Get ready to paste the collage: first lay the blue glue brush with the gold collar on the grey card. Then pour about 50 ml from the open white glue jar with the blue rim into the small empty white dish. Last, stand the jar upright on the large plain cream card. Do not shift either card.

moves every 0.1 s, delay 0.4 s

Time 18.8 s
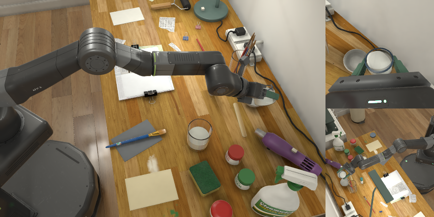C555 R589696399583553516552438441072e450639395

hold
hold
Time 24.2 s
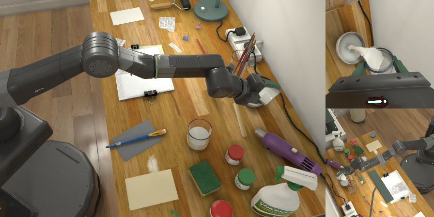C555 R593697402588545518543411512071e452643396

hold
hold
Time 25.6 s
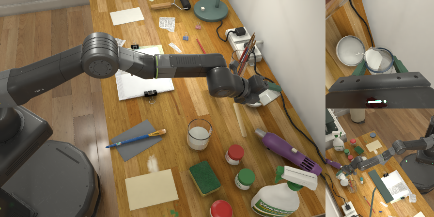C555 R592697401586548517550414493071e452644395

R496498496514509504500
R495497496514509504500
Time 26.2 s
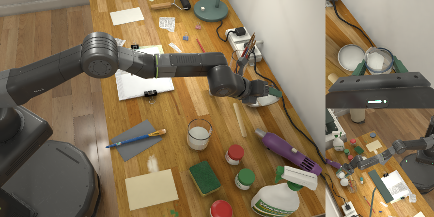C555 R591697399584552517554427457071e452642395

hold
hold
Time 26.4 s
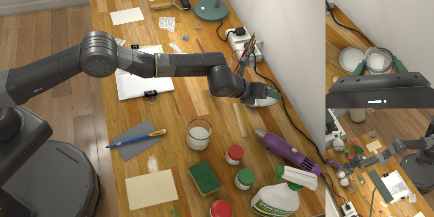C555 R590696398583553517553434447071e451641394

hold
hold
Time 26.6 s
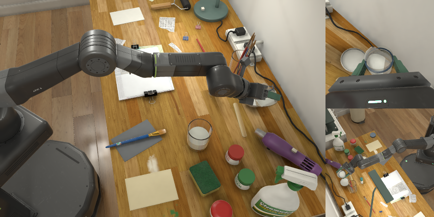C555 R590696398583553516552437442071e451640394

hold
hold
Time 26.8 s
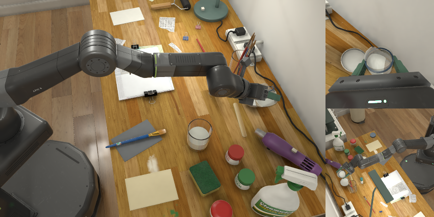C555 R590696398583553516552438441071e451640394

hold
hold
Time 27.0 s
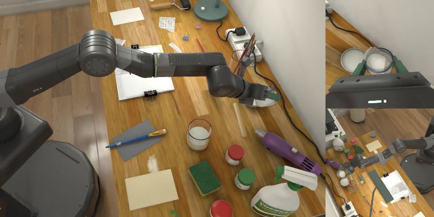C555 R590696398583553516552438441071e451640394

hold
hold
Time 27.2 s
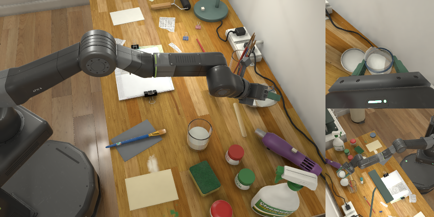C555 R590696398583553516552438441071e451640394

hold
hold
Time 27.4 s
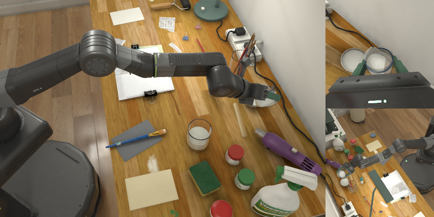C555 R590696398583553516552438441071e451640394

hold
hold
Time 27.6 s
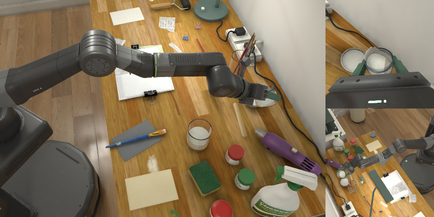C555 R590696398583553516552438441071e451640394

hold
hold
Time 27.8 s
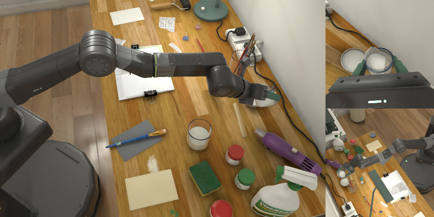C555 R590696398583553516552438441071e451640394

hold
hold
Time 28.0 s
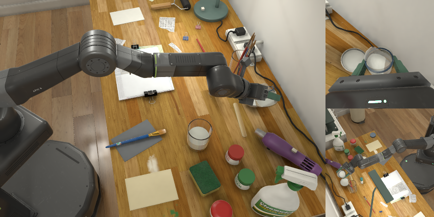C555 R590696398583553516552438441071e451640394

hold
hold
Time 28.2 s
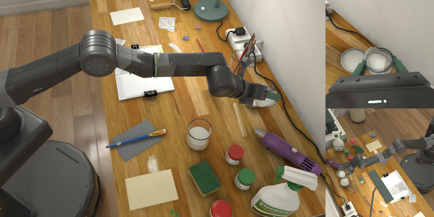C555 R590696398583553516552438441071e451640394

hold
R498496499501501500500
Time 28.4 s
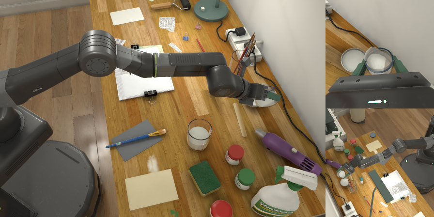C555 R590696398583553516552438441071e451640394

R497494499503502500500
R496490498506504501500
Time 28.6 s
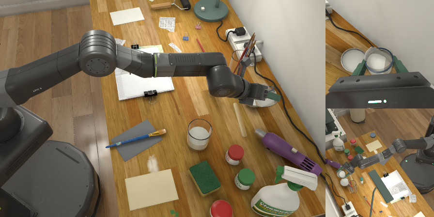C555 R590696398583553516552438441071e451640394

R494486497508506502500
R493482495510508503500
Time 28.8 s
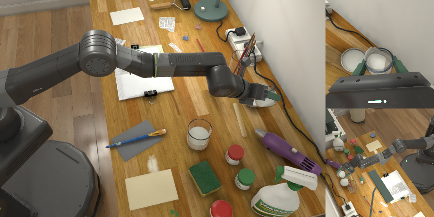C555 R590696398583553516552438441071e451640394

R492481494512509503500
R491481493514510503500
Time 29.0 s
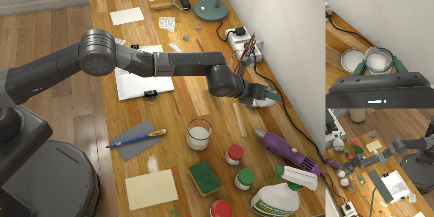C555 R589695398583553516551439439071e451639394

R489482493514511504500
R488483493514511504500
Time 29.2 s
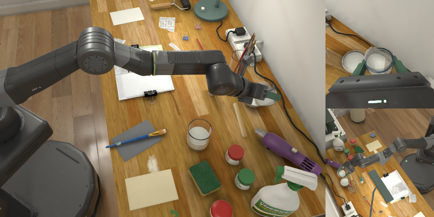C555 R588693397583554516549444434071e450637394

R486484491514510504500
R478484484511507503500
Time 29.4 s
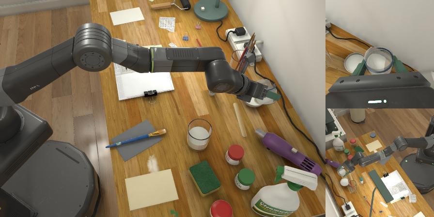C555 R587689396583554515545451425071e448633393

R469483477507503501500
R461488472504501500500
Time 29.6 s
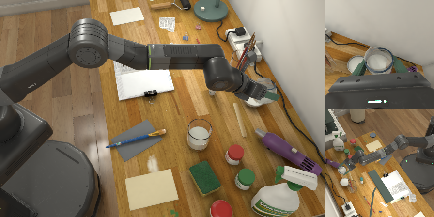C555 R585685394582555514540461417071e447629393

R458495469503501501500
R457498469502500501500
